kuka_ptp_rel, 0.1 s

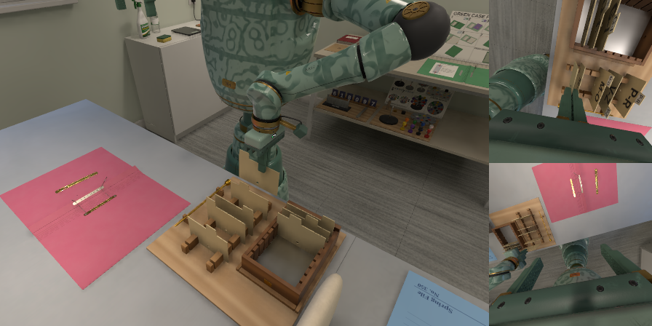R joints 128 17 -98 92 -94 111 -143, 410 -35 1269, 0 0 -100, 0 -100 0, 110. L joints 90 64 -121 126 87 -75 3, 323 283 918, 1 0 -100, 100 5 1, 1. Torso joints 410. Base. Camera 802 623 1389, -60 -51 -62, -65 76 0

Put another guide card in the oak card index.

L: PTP_REL {A1 2.28, A2 3.09, A3 0.83, A4 -1.02, A5 3.79, A6 -1.90, A7 -4.47}
L: GRIP(0.4)
